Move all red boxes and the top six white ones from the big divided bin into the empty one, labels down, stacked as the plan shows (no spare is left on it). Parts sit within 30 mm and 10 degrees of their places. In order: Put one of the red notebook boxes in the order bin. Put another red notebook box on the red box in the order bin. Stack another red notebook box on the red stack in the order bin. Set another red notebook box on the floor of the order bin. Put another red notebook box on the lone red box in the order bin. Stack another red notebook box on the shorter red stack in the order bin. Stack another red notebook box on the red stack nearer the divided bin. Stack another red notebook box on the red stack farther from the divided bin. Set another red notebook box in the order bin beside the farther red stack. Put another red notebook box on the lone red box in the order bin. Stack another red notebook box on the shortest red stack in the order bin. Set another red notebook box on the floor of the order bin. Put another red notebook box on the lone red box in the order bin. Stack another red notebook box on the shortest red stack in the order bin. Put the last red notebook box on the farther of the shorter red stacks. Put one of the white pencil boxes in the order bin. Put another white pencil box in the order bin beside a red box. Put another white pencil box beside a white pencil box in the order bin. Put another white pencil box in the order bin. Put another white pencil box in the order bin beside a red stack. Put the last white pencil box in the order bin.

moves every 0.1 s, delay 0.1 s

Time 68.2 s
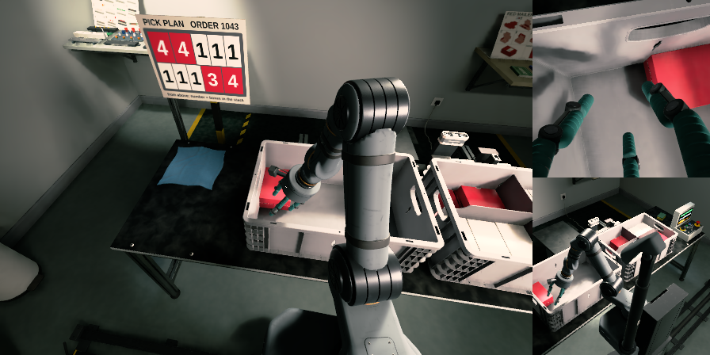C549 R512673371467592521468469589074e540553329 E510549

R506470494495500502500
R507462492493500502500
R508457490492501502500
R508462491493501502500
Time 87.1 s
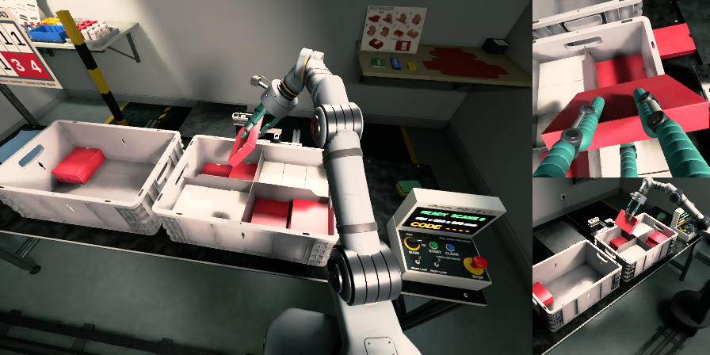C549 R486632418441580510474470592045e536578353 E510549

B499539500
B498544500
B499548500
B499552500
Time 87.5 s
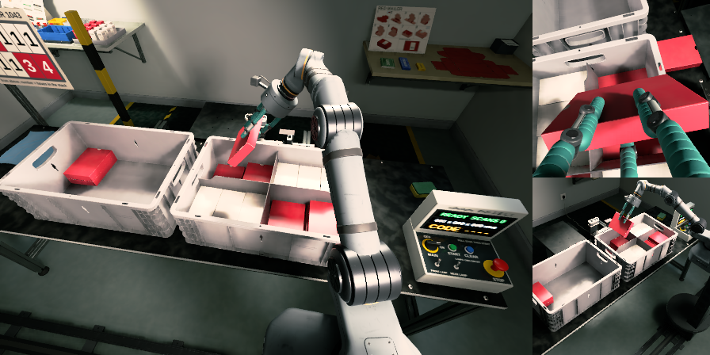C549 R486632418441580509474470592045e536578353 E510549

B499556499
B499560499
B498563500
B498566500
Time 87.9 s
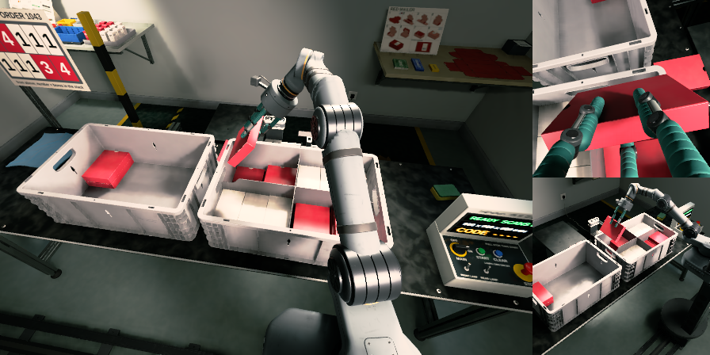C549 R486632418441580510474470592045e537578353 E510549

B498568500
B498570500
B499572500
B499574500
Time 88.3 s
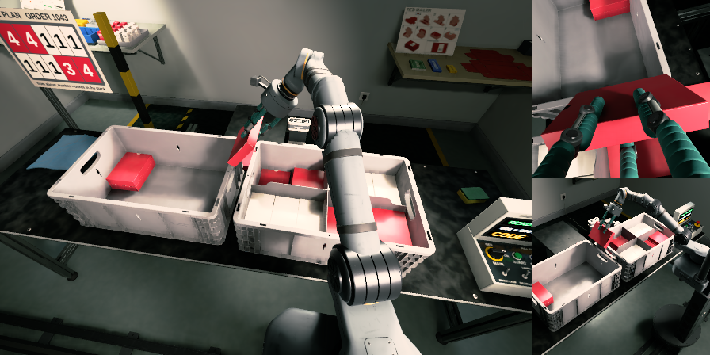C549 R486632418441580510474470592045e537578353 E510549

B498574500
B497575500
B498575499
B499574499
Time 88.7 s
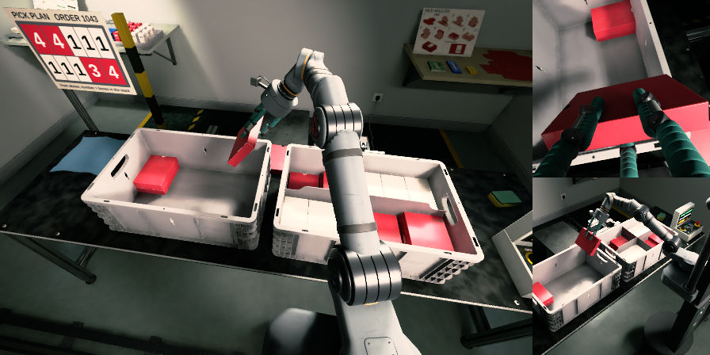C549 R486632418441580510474470592045e537578353 E510549

B498573500
B498573500
B498571500
B498569500
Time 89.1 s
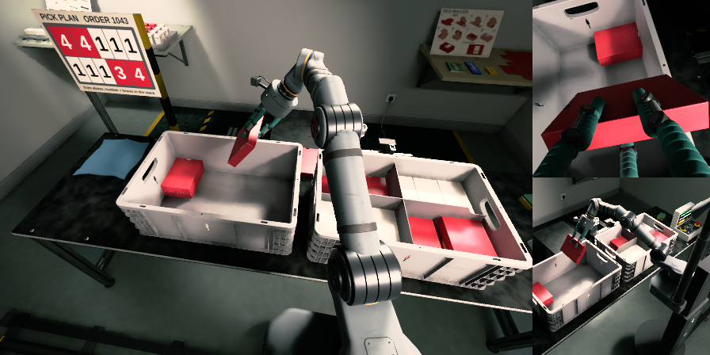C549 R486632418441580510474470592045e537578353 E510549

B498566500
B498564500
B499561500
B499557500
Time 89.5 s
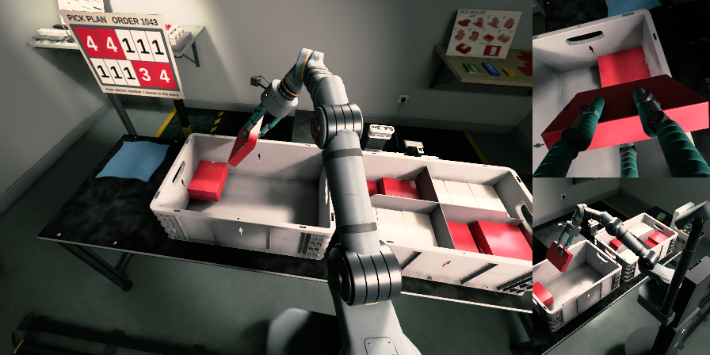C549 R486632418441580510474470592045e537578353 E510549

B498553499
B498549499
B499545500
B499541500
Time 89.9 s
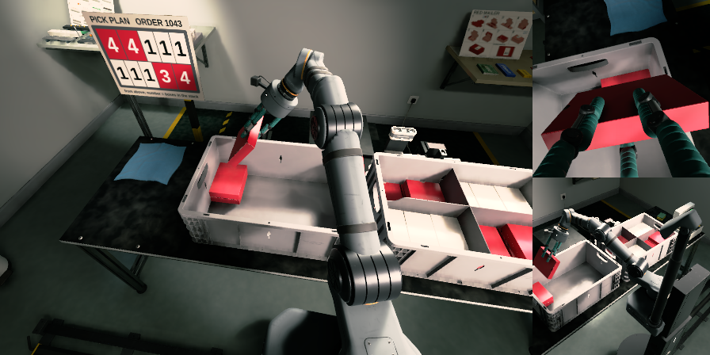C549 R486632418441580510474470592045e537578353 E510549

B499536500
B499531500
B499525500
B500520500
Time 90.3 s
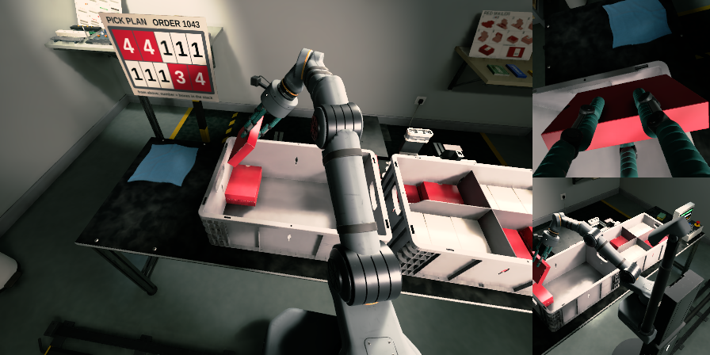C549 R486632418442581510474470592045e537578353 E510549

B500514500
B499509500
hold
hold
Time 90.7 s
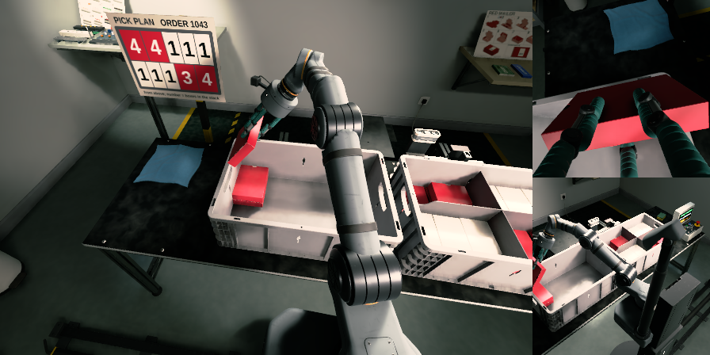C549 R486632418441581509474470592045e537578353 E510549

hold
hold
hold
R503509497
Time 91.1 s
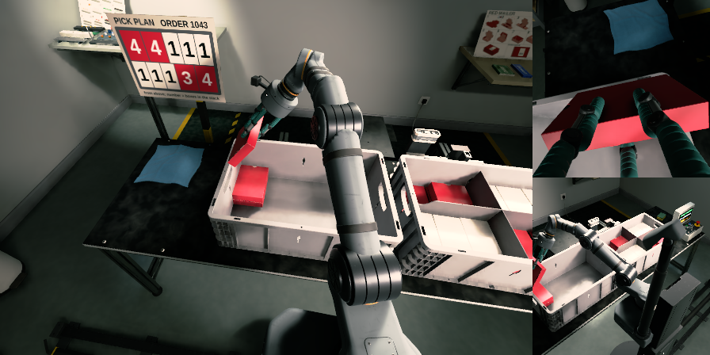C549 R486632418441580510474470592045e537578353 E510549

R507521496
R506533499
R502542503
R499547505
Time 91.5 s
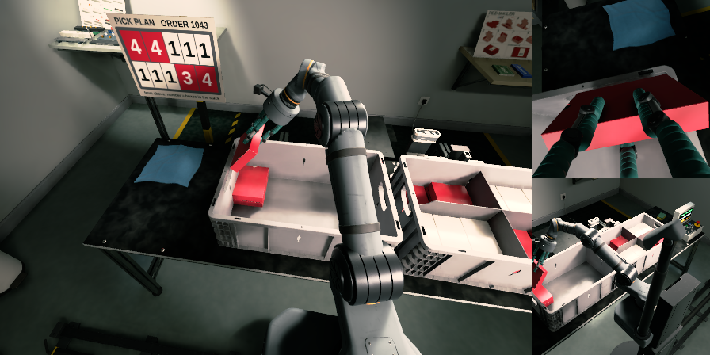C549 R487640417441580510474470592045e538577352 E510549

R498546506501500499500
R499539504
R498531502
R498524501500500500500
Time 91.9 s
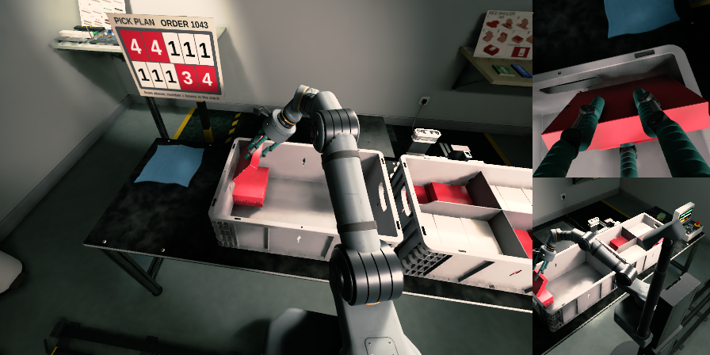C549 R487660419442581510474470592045e537584356 E510549

R498520500
R498517500
R498517500
R498516500
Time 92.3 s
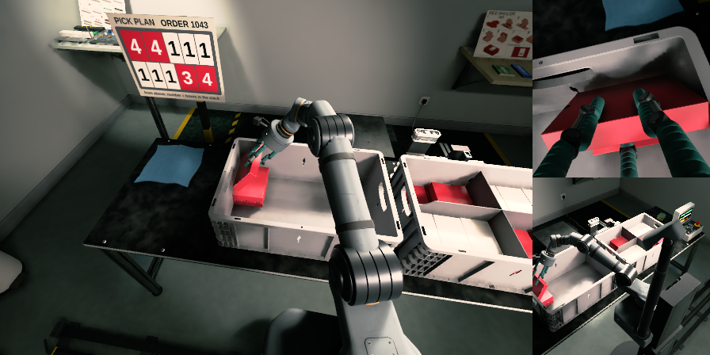C549 R486669420442581510473470592045e536589358 E510549

R499515500
R499509500
hold
hold
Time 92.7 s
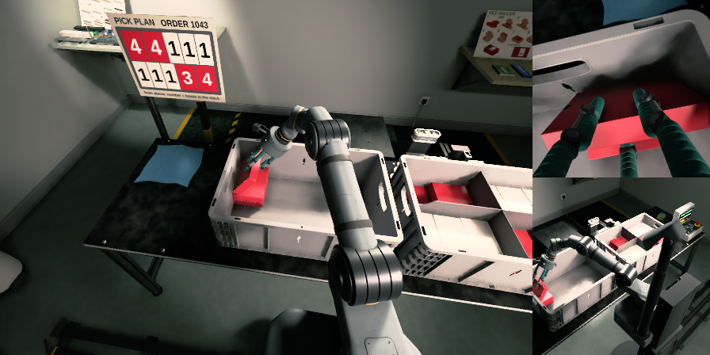C549 R485676420441581510474470592045e536593359 E510549

hold
hold
R501500500500500500540
R501500500500500499540
R502500499500500499540
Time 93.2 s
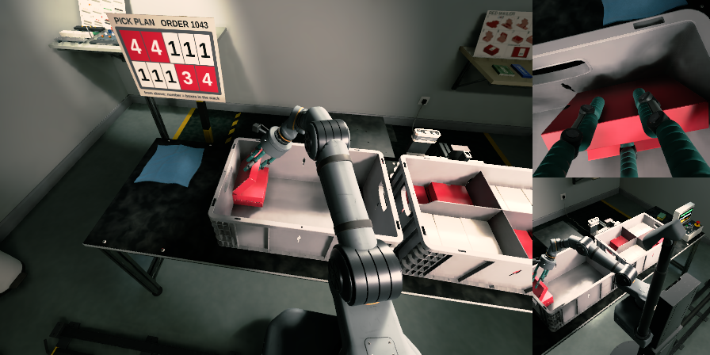C549 R485676420442581510474470592047e536593359 E510549

R501501499500500499540
R501501500500500498540
R501500500500500498540
R501500500499500499540
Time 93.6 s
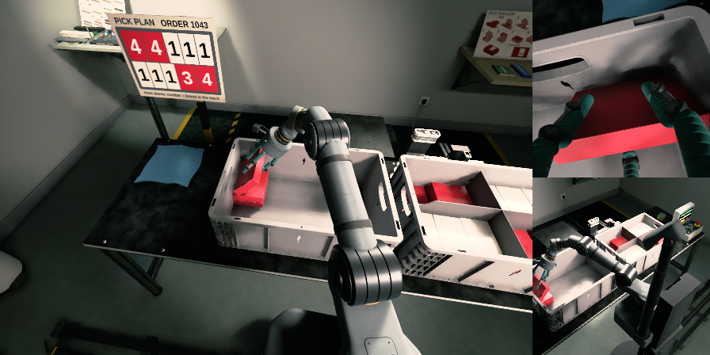C549 R486676420443582510473470592078e535592359 E510549

R502501499499500499540
R502504500500500497532
R501507500500500495500
R500511499499500495500
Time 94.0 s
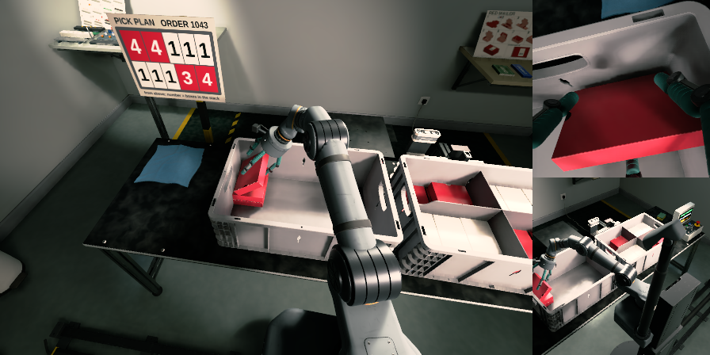C549 R486677420445583509472472592114e535593359 E510549

R500514500499500495500
R499517500499500495500
R498519500500500495500
R496520501500500496500
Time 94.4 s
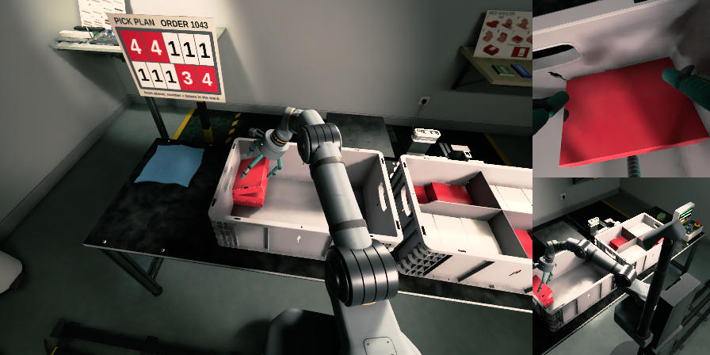C549 R486683419452587508470475592128e531597360 E510549

R495519501
R497512500
R500504500
R504499499
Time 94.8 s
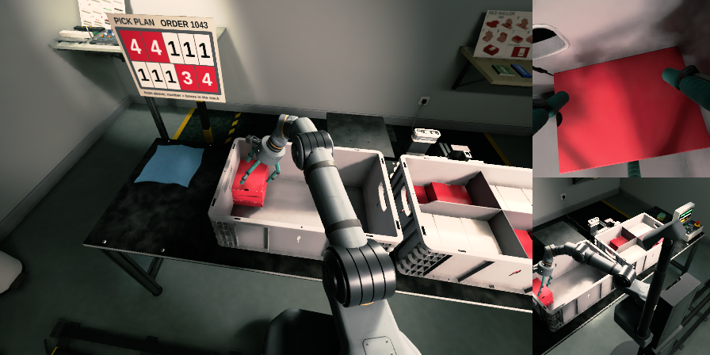C549 R485690420455589507469477592128e529602361 E510549

R506499499
R509499499
R512498498
R513494498
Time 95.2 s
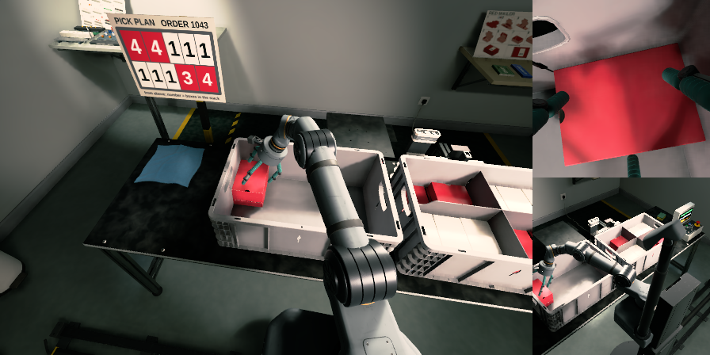C549 R488690419455589508469476592128e531601361 E510549

R512488498
R510481497500500499500
R507473496500500498500
R506465494499500497500
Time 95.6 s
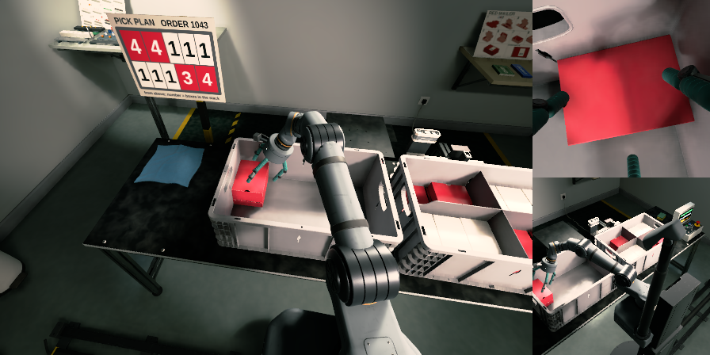C549 R493685418455589508469476592128e534595360 E510549

R507459493498500496500
R508456493499500495500
R509456492499500495500
R507458492498499496500
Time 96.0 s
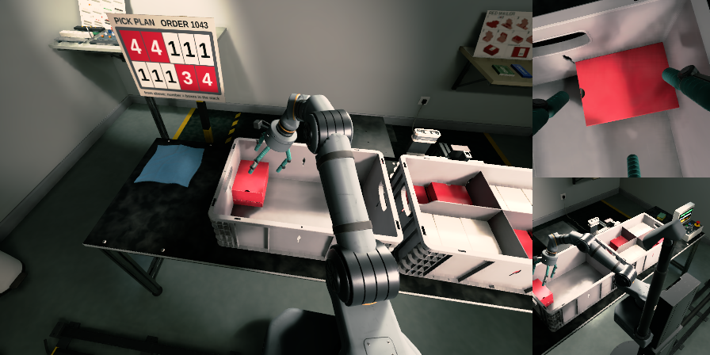C549 R496668416460591508469478592128e534582355 E510549

R507462494498499496500
R505470495499500497500
R504478496499500498500
R502488498
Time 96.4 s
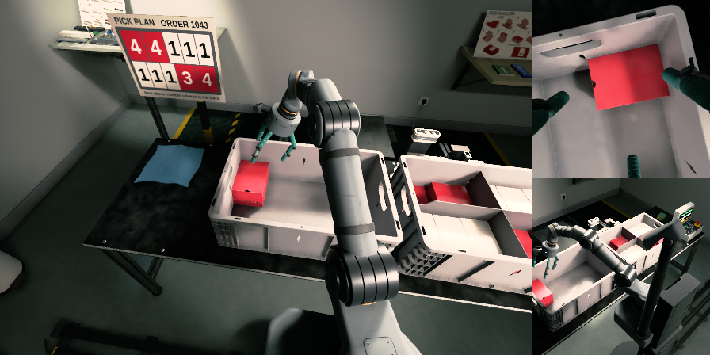C549 R499652413465593507467481593128e534575350 E510549

hold
R500501500
hold
R501500499500498500460
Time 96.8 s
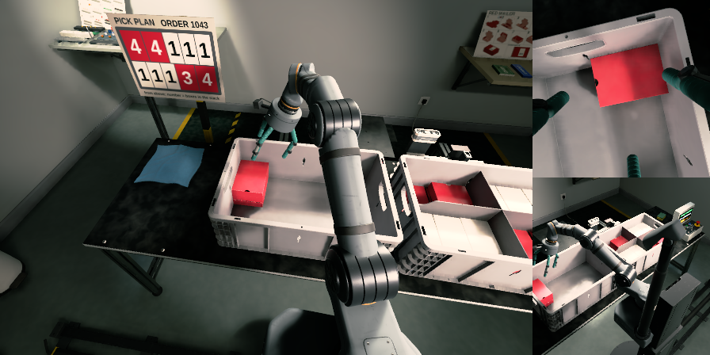C549 R499649412466594506467482593128e534574350 E510549

R509500498502490498460
R518500497503481496460
R526499495503473494460
R530500494504469493460
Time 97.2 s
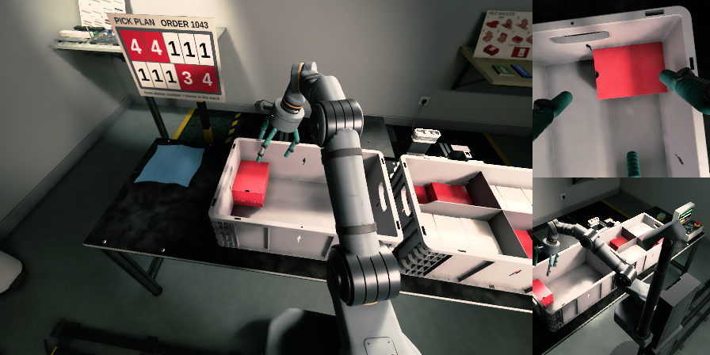C549 R503649412468595504453481586117e536575351 E510549

R531501494504467493465
R531500494504466492500
R531500494503466492500
R532500494503466493500
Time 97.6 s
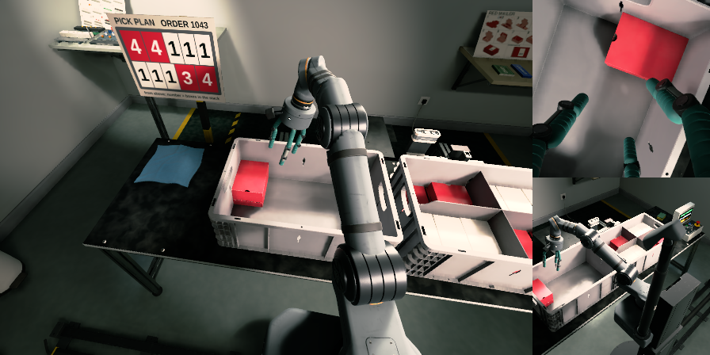C549 R516649409478597497417483553082e540579353 E510549

R532500494502466493500
R532500493502466493500
R531500494501466493500
R533499494500466494500
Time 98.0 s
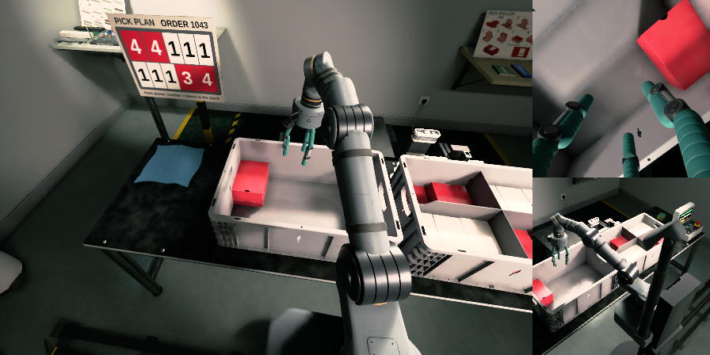C549 R530649407490599494401491504074e543579353 E510549

R532500495498465494500
R532500496497465494500
R532500496496466495500
R532499496496466496500
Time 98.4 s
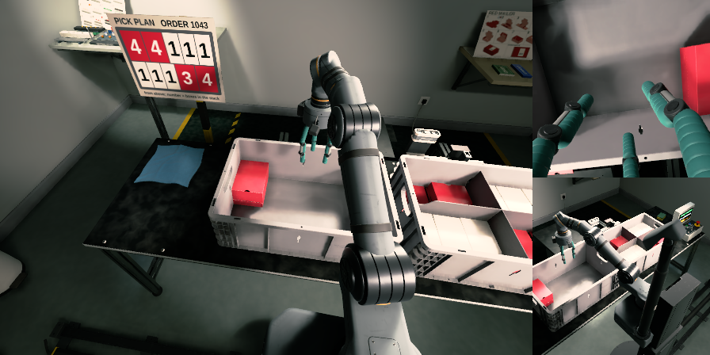C549 R544648405503600491411498454074e546578353 E510549

R532499496495466495500
R532499496494466495500
R532500497493467495500
R532500498492467495500
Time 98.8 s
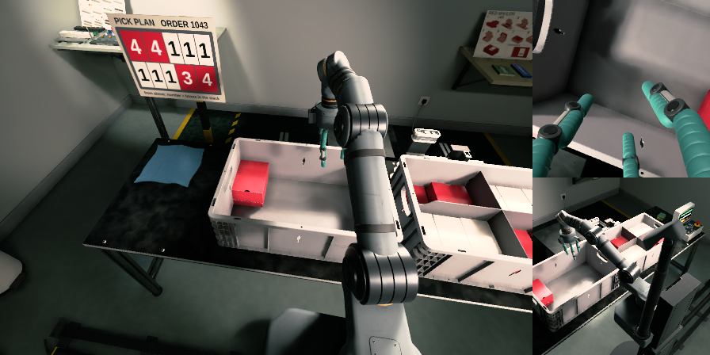C549 R558648403514598489445498416074e550578353 E510549

R532499497492466494500
R531499498492466494500
R530499498492468495500
R529499499493470495500
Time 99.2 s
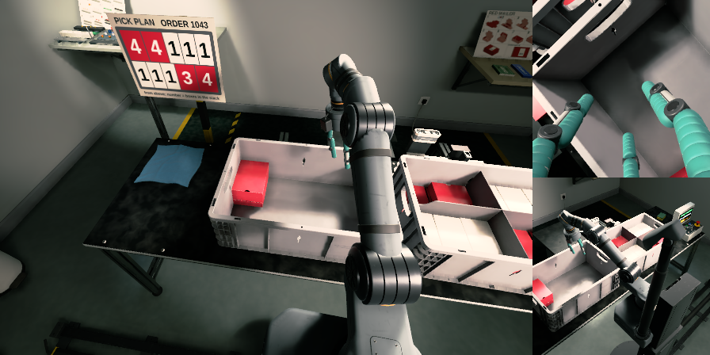C549 R572648402527595488492490401074e552577352 E510549

R523499499494476496500
R516498499496483497500
R509499500498491498500
hold
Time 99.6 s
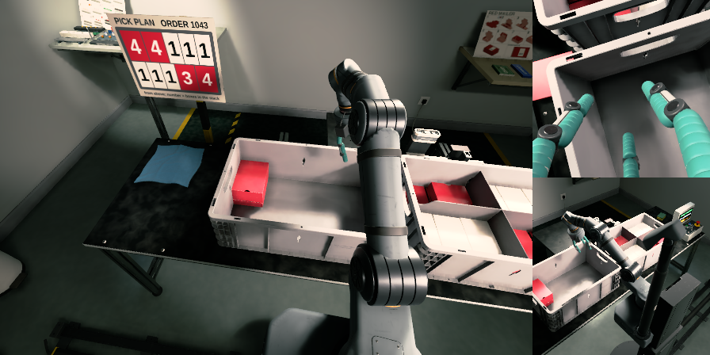C549 R582647401536593492527481406074e555573349 E510549

hold
R499500500500500500500
B500499500
B500494500
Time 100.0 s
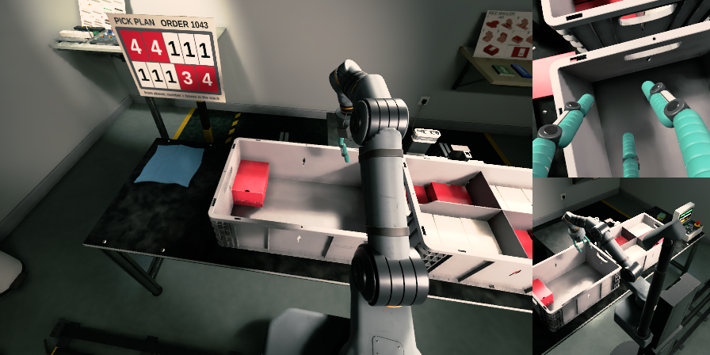C549 R583647401537592492530480407074e556573349 E510549

B501484500
B501473500
B501462500
B501453500
